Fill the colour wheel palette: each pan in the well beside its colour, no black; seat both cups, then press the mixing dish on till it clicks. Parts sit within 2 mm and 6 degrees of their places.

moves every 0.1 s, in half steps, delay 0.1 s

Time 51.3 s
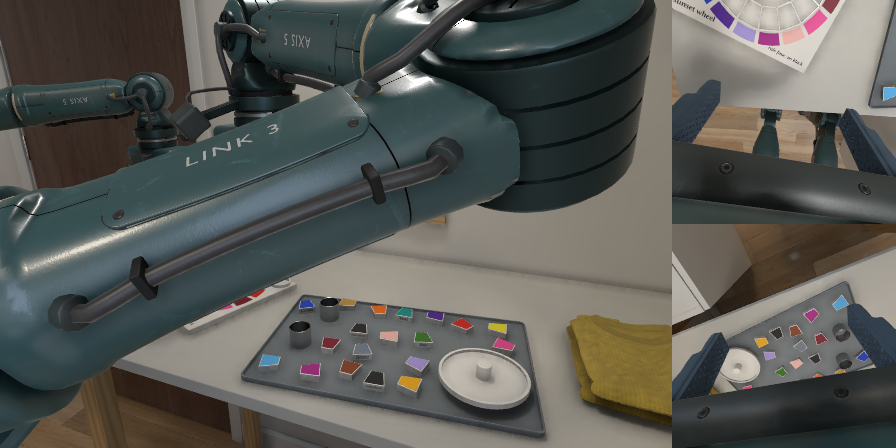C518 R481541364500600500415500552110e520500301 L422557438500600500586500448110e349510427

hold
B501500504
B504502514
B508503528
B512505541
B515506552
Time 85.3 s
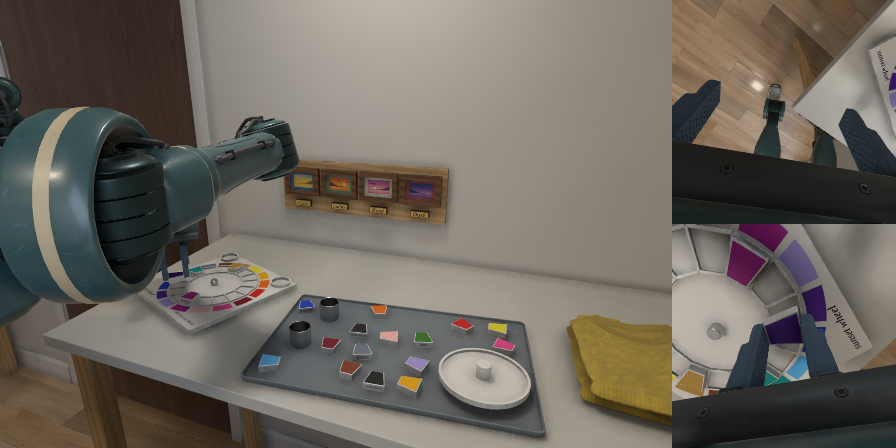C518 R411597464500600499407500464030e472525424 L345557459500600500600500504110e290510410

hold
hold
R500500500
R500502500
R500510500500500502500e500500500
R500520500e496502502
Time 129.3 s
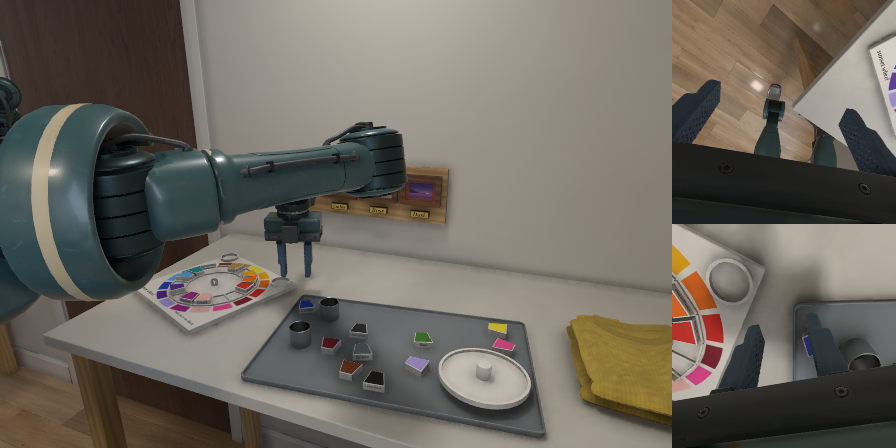C518 R480595459500600500599500490039e510525394 L345557459500600500600500504110e290510410

R619500451500510498500
R619498451500510500500
R621500451500512500500
R621500453500512498500
R621500453500510498500
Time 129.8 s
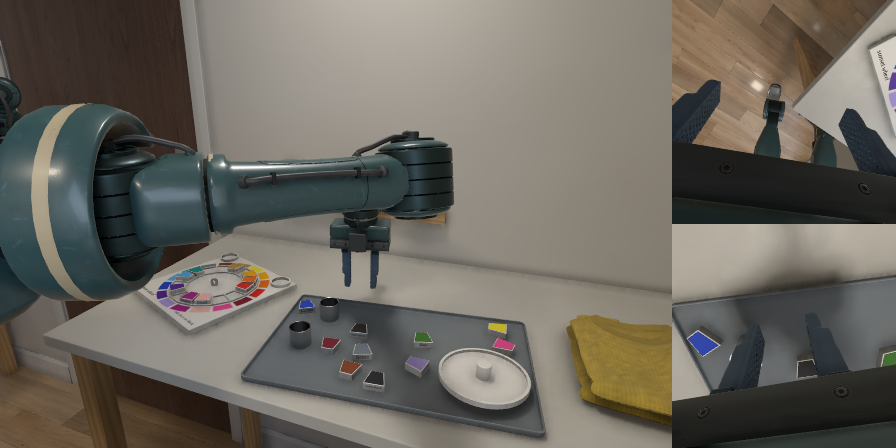C518 R513595445500600500598500480039e521526373 L345557459500600500600500504110e290510410

R621500451498510500500
R621500451498512500500
R621500451500512498500
R621500451500510498500
R617502453500510498500
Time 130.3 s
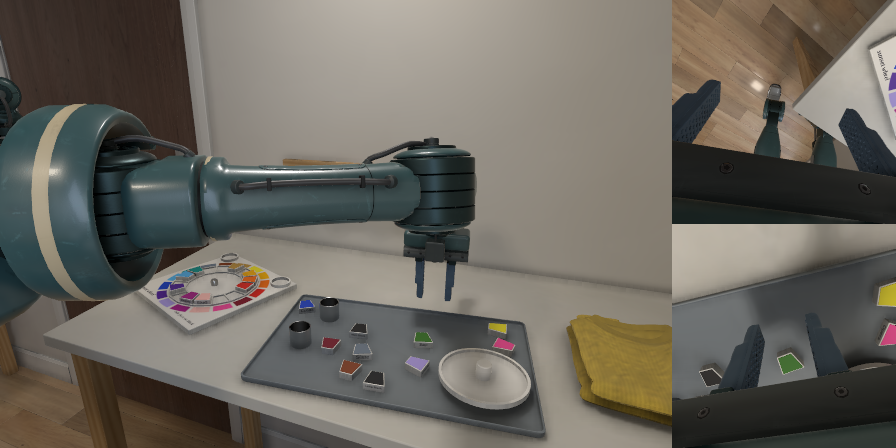C518 R546595432500600499595500470039e523526362 L345557459500600500600500504110e290510410

R609504455500510498500
R589506466500508498500
R560506479
R532506489498502498500
hold
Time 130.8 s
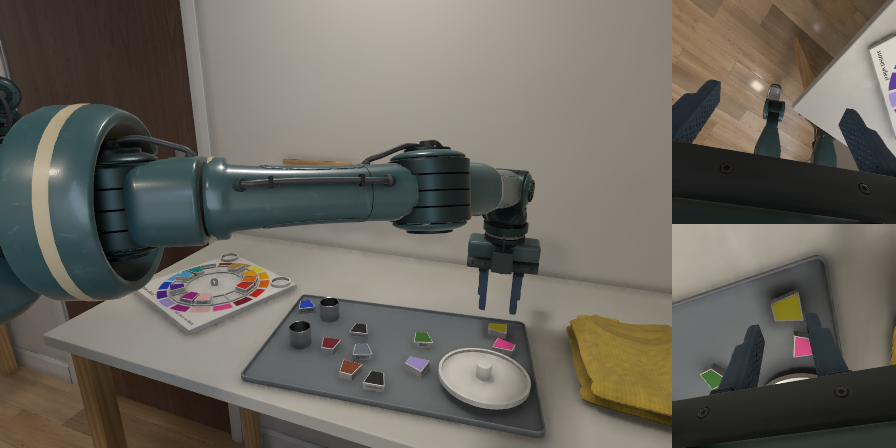C518 R569596422500600499593500464039e523527364 L345557459500600500600500504110e290510410

hold
R500500500
hold
R500512500502500500500
R498534502502502500500
R498544502
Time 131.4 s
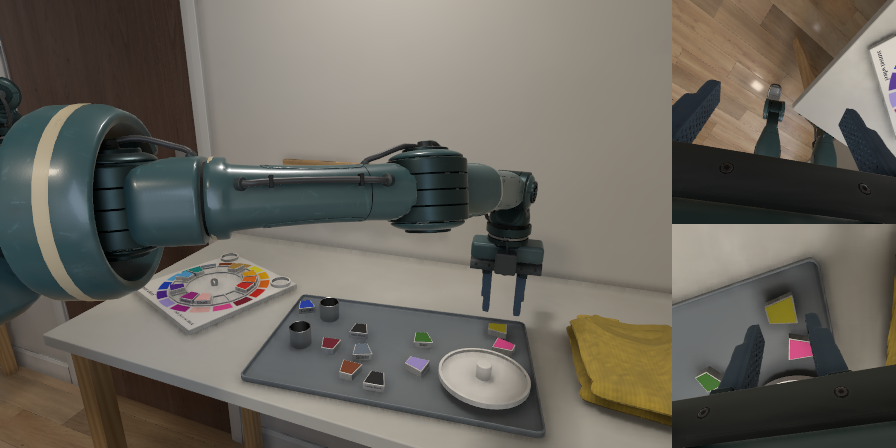C518 R569597422500600499593500463039e523527365 L345557459500600500600500504110e290510410

R498538502
R500526502
R500514500
R500508500
hold
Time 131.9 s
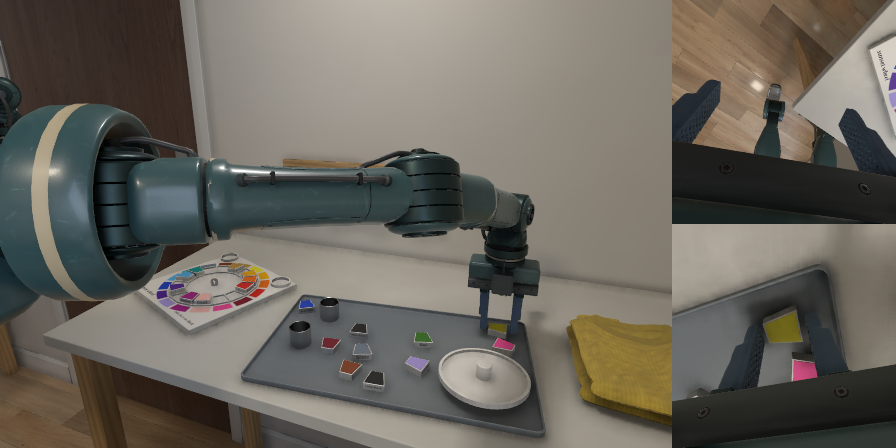C518 R569606423500600500593500462039e522529368 L345557459500600500600500504110e290510410

hold
R500500500500500500489
hold
hold
hold
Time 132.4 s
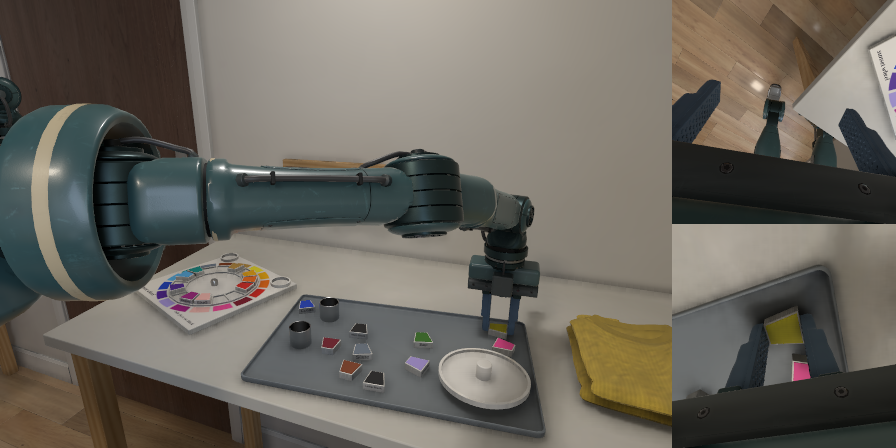C518 R569607423500600500593500462031e522530368 L345557459500600500600500504110e290510410

hold
R500500500500500500497
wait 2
R500476500
R498456502
R488450506502498500500
R474458513500492500500
R447468525500486500500
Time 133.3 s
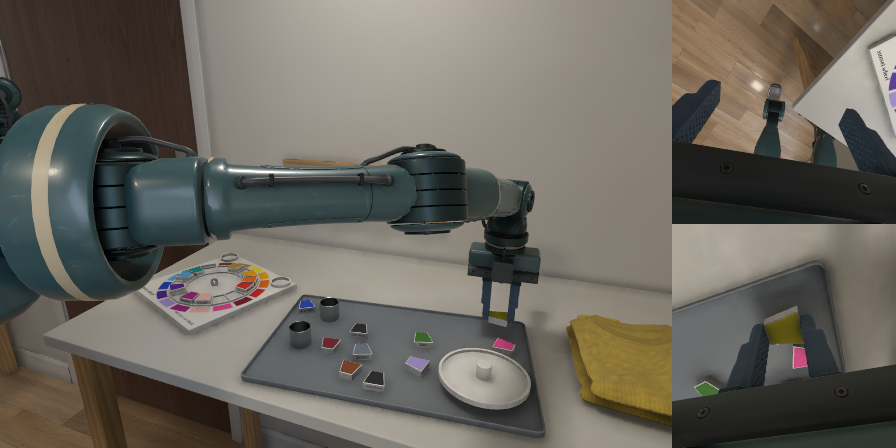C518 R568599423500600500593500463030e523528365 L345557459500600500600500504110e290510410

R421480540500480502500
R403488548500474502500
R391496553500472502500
R387500555500472500500
R389500555500470500500
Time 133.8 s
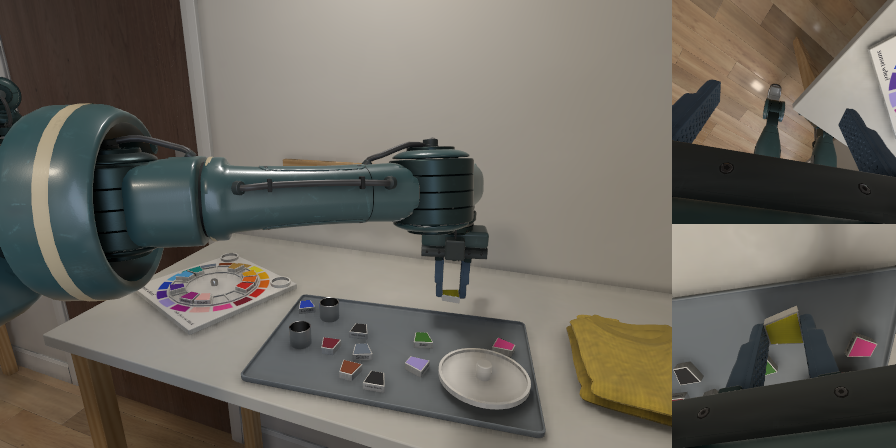C518 R547594434500600500598500482030e523526363 L345557459500600500600500504110e290510410

R389500555500470502500
R389502555500470502500e489500548
R389502555500472502500e485496554
R389498557500472500500
R389498555500470500500
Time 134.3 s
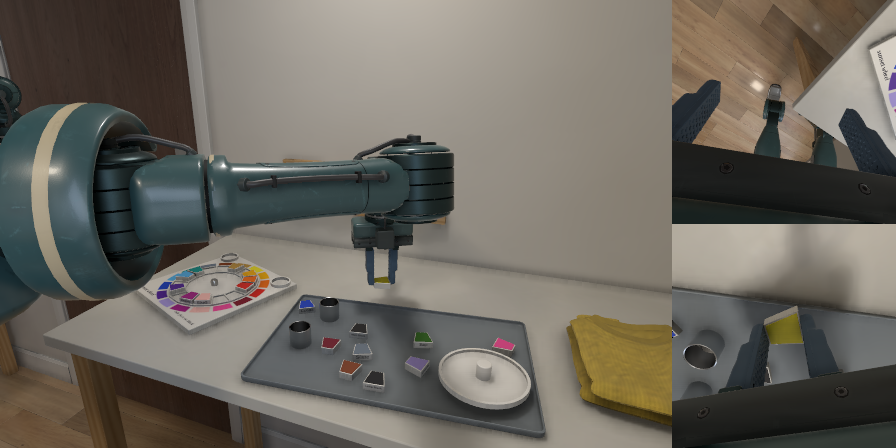C518 R516594449500600500599500510030e520527374 L345557459500600500600500504110e290510410

R389500555500470502500
R391500555500472502500
R391500555500472500500
R391500555502470500500
R389500555502470500500
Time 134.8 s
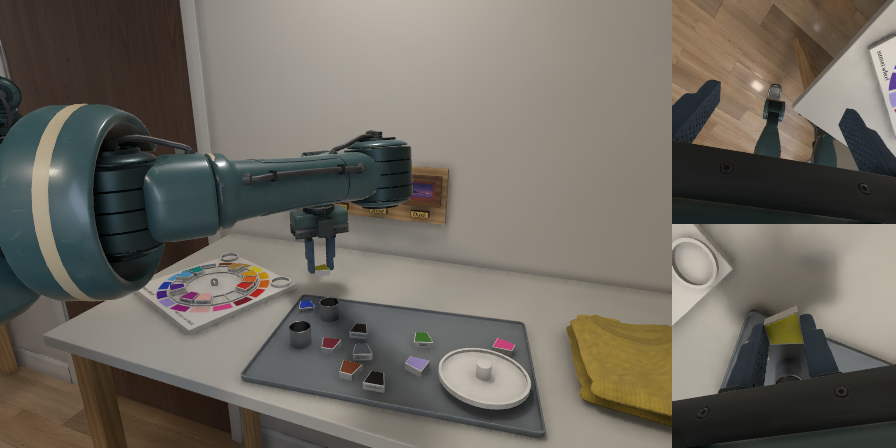C518 R486594464500600500593500537030e511528394 L345557459500600500600500504110e290510410

R389500555500470500500e434498572
R391500557500470500500
R395500555502472500500
R401506550502474500500
R423512540500480500500
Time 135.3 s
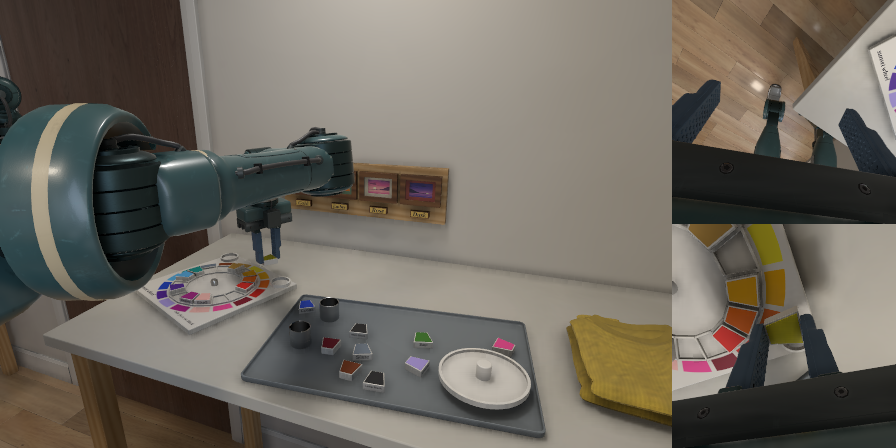C518 R456594479500600500579500562030e492529413 L345557459500600500600500504110e290510410

R447516527500486500500
R472520515502492500500
R490520504
R500514500
hold
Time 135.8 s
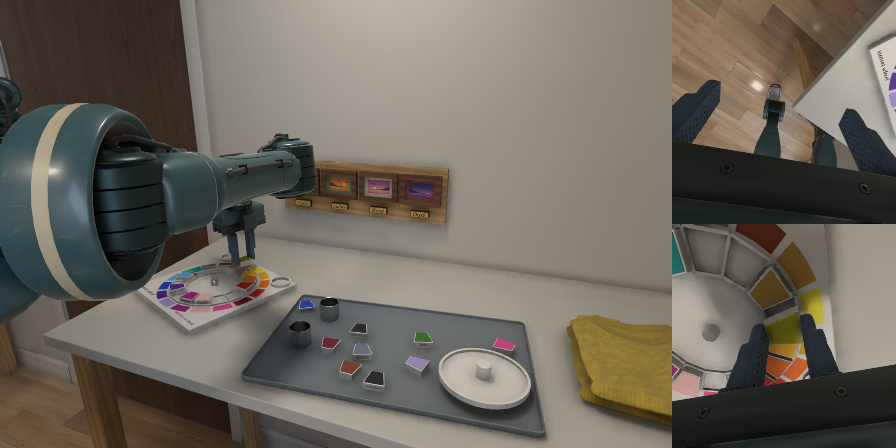C518 R443598485500600500571500570030e479532420 L345557459500600500600500504110e290510410

hold
hold
R500512498498500502500
R500524498
R500522498
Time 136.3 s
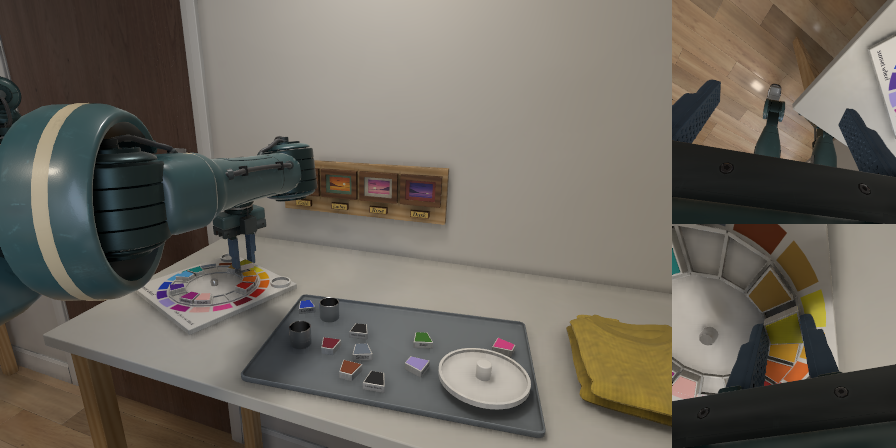C518 R443600485500600500571500570030e479532420 L345557459500600500600500504110e290510410

R500514498
R500510498
R500510500
hold
hold
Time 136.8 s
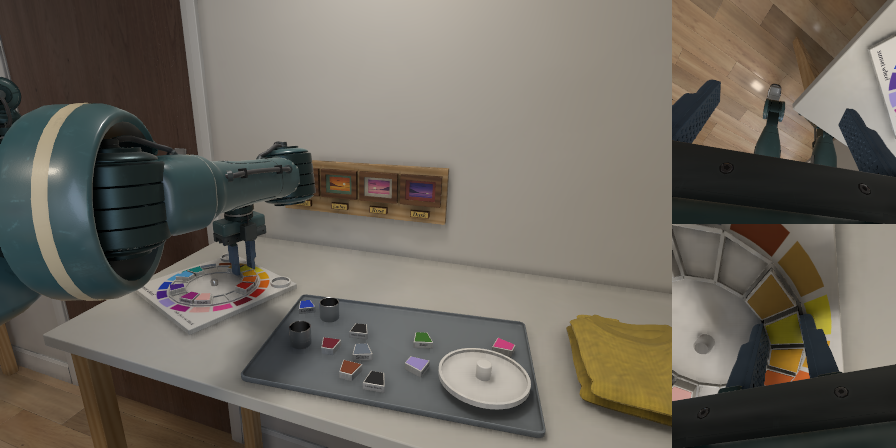C518 R443604485499600500571501570030e479534420 L345557459500600500600500504110e290510410

R502504500500500500509
hold
hold
hold
R500490500
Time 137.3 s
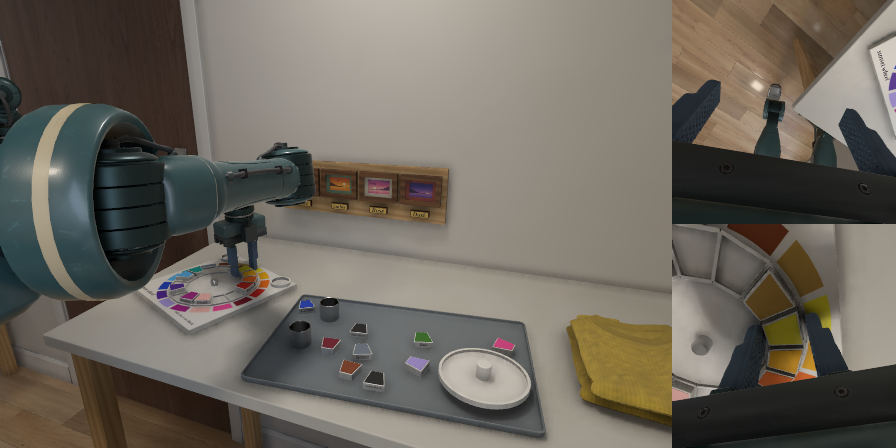C518 R443605485499600500571501570039e479535420 L345557459500600500600500504110e290510410

R500474500
R504464496500498500500
R512466488500492500500
R529472471498478500500
R551480451498462500500
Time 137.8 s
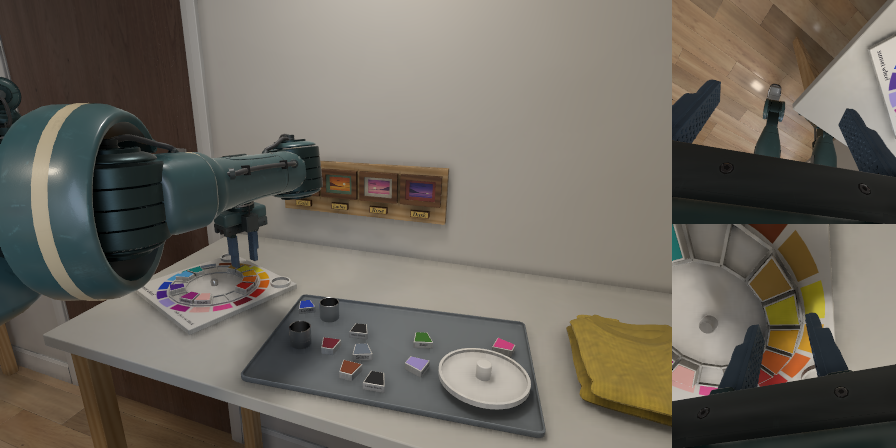C518 R445597483499600500567500574039e482532419 L345557459500600500600500504110e290510410

R568488432500450500500
R580494420500444500500
R584500416498440500500
R586502416498438500500
R582504418498440500500
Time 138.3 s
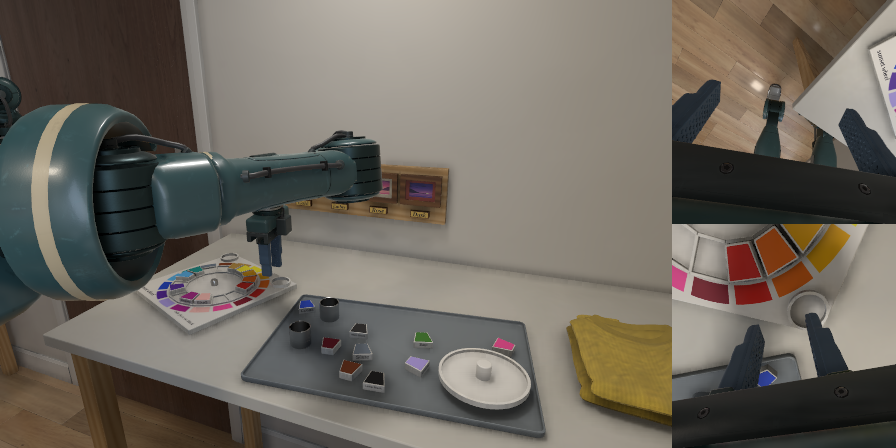C518 R465595463500600500523500597039e503529403 L345557459500600500600500504110e290510410

R576506424498444500500
R561508439498454500500
R541508459498470500500
R523508477498484500500
hold
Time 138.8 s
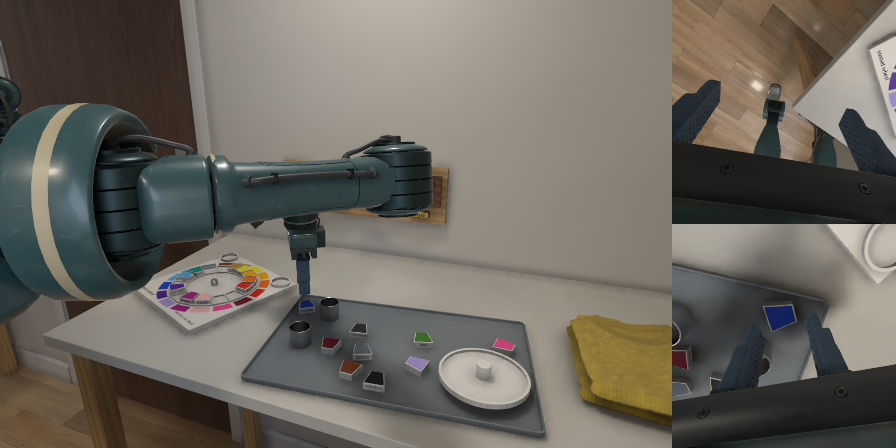C518 R482597447500600500483500598039e517528383 L345557459500600500600500504110e290510410

R502502500500498500500
hold
R500500500
R498510500
R498528500500502500500
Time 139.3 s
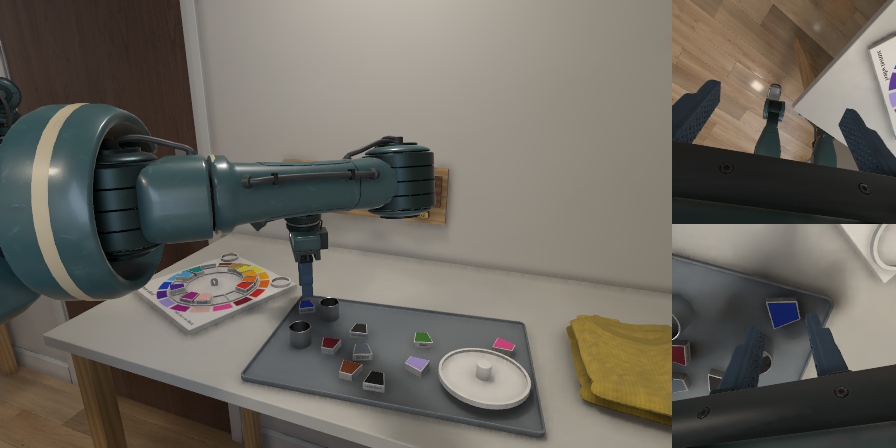C518 R482597447500600500481500598039e517528382 L345557459500600500600500504110e290510410

R500536500
R500532500
R500524500
R500516500
R500510500
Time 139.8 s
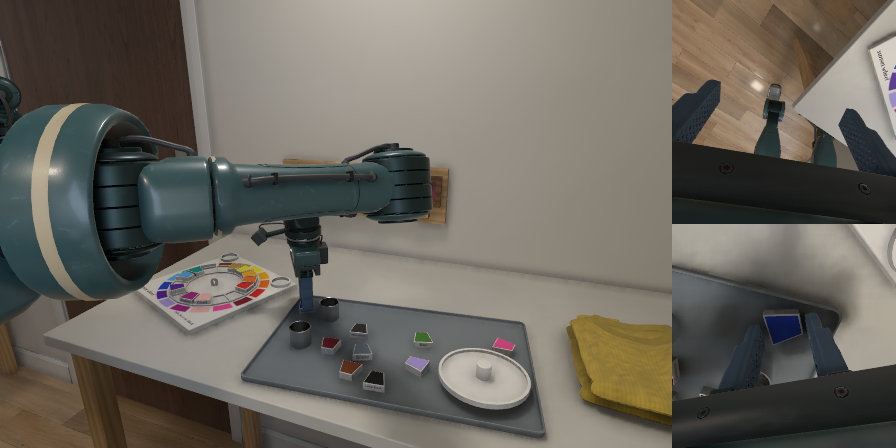C518 R482605447500600499482500598039e517530383 L345557459500600500600500504110e290510410

hold
hold
R500498500500500500489
hold
hold
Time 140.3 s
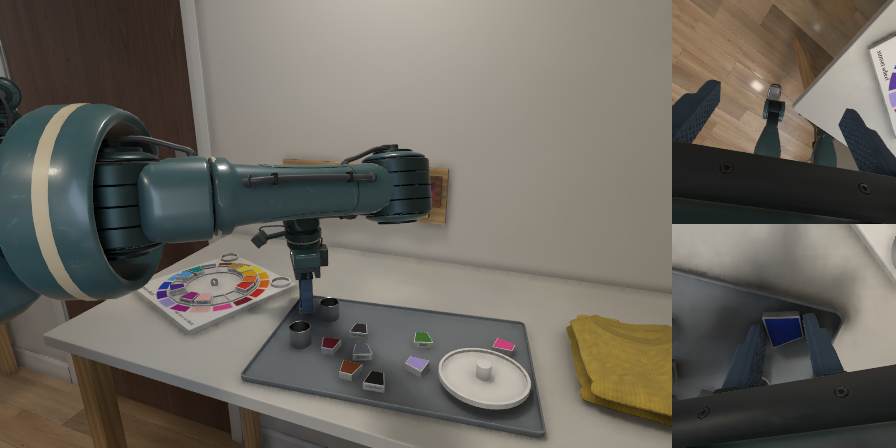C518 R482606447500600499482501598031e517531383 L345557459500600500600500504110e290510410

hold
hold
R500500500500500500497
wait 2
R500478500e502488498
R498456502e504480496
R496452502500502500500
R490460502500508500500
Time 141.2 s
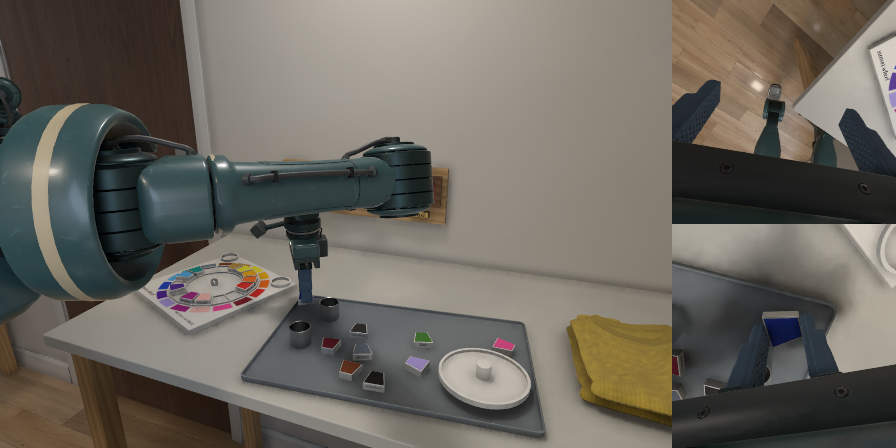C518 R482601447500600500482500598030e517528383 L345557459500600500600500504110e290510410

R468468511500522500500
R444478519500538500500
R419488528500556500500
R401496534500570500500
R393500537500576500500
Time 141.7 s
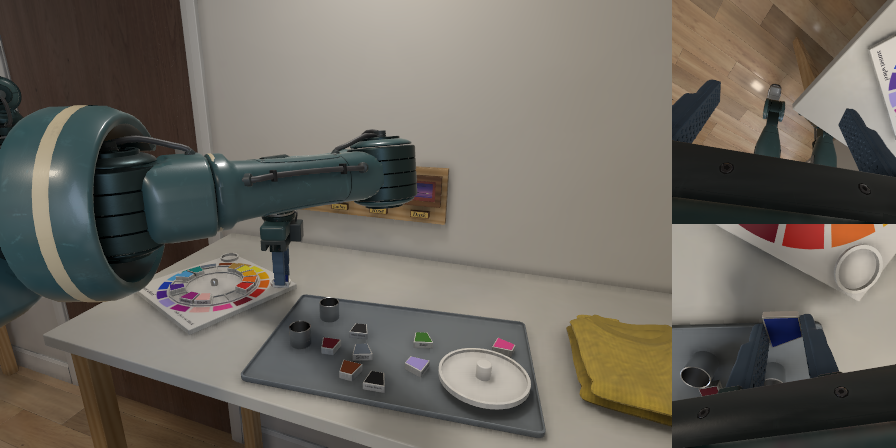C518 R467593452500600500516500599030e513527390 L345557459500600500600500504110e290510410

R389500537500578500500
R391500537500578502500e430502574
R391500537500578502500e426502568
R391500537500578500500e416502566
R391500537500578500500
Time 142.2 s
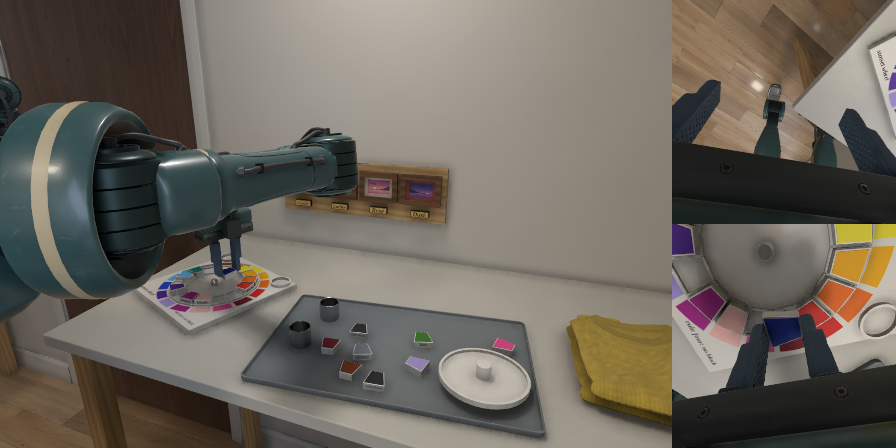C518 R437593462499600499578501563030e495528410 L345557459500600500600500504110e290510410

R393502537502576500500
R401506534502570500500
R421508528502556500500
R446514517502540500500
R472520509500522502500
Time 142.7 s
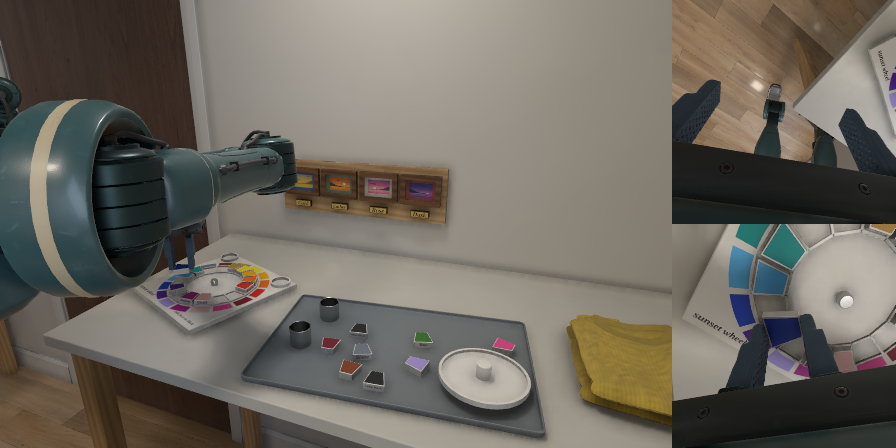C518 R411595470500600500600500506030e472531423 L345557459500600500600500504110e289510410

R490522504
hold
R500504500
R502500500502500500500
hold
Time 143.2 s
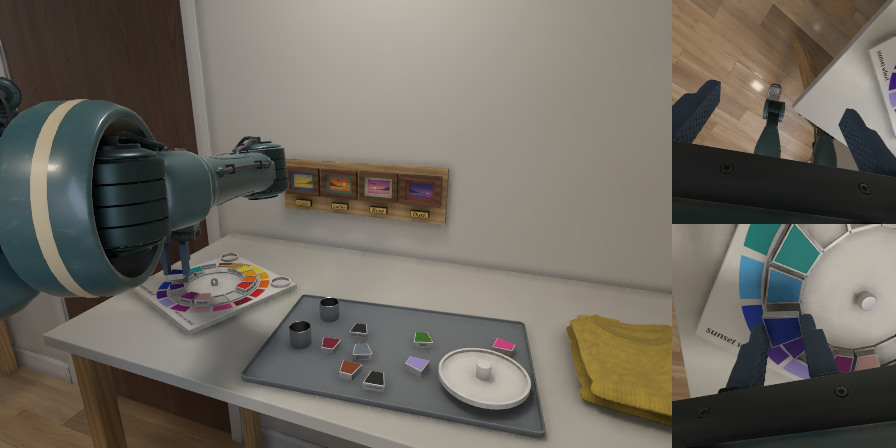C518 R409598471499600500600501500030e468533424 L345557459500600500600500504110e289509410

R500500500
R500502500
R500512498498500498500
R502520498498500496500
R500520498
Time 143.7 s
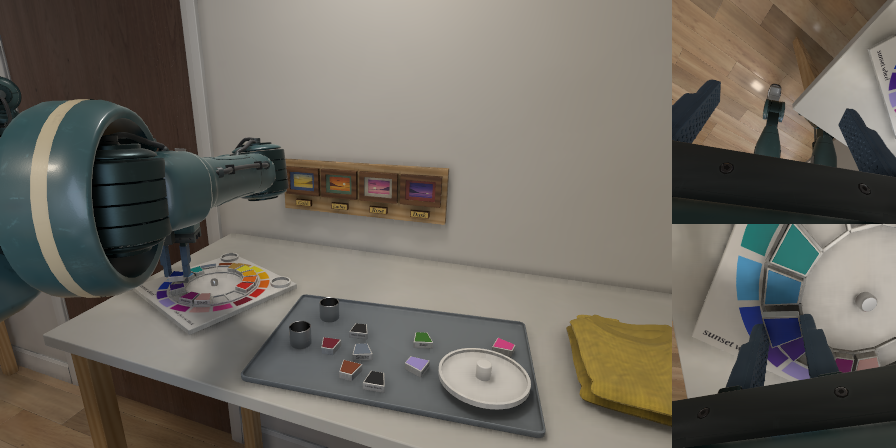C518 R409600471500600499600500499030e468533424 L345557459500600500600500504110e289509410

R500514500
R502510500
R502508500
hold
R500504498
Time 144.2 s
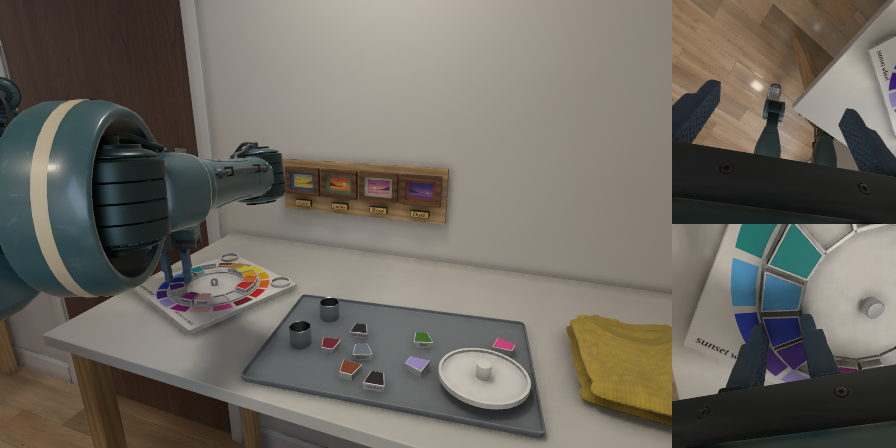C518 R410603471501600499600499499030e467535424 L345557459500600500600500504110e289509410

hold
hold
R500502498498500500509
hold
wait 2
R500492502
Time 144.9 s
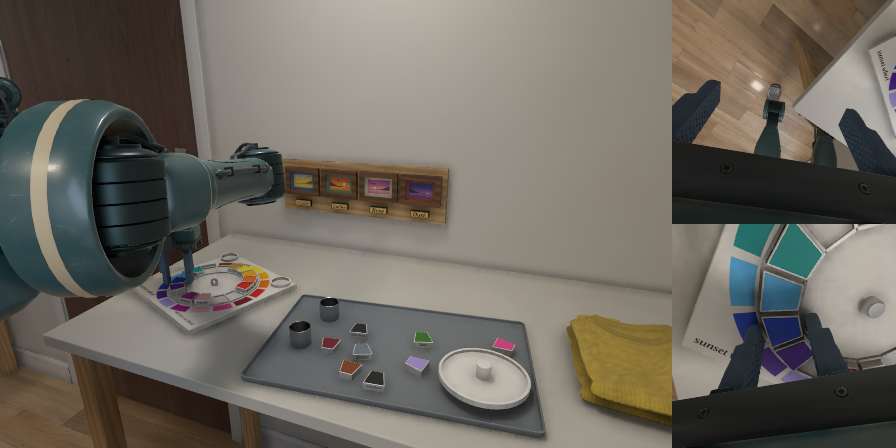C518 R410604471501600499600499499039e467535424 L345557459500600500600500504110e289510410

R500478502
R504468496502496500500
R516470490500492500500
R537476475500484500500
R563482456500472500500
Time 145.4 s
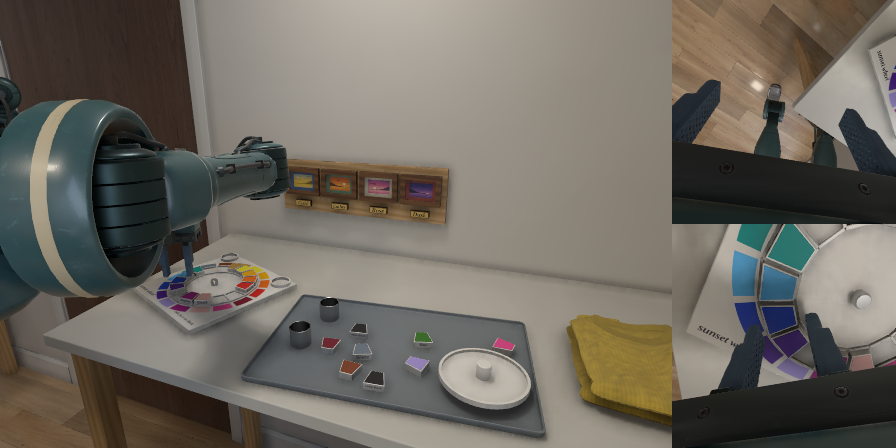C518 R411598470501600499600499502039e469532424 L345557459500600500600500504110e289509410

R587488440498462500500
R600496430498456500500
R608500425498452500500
R610500423498452502500
R608500423498452502500
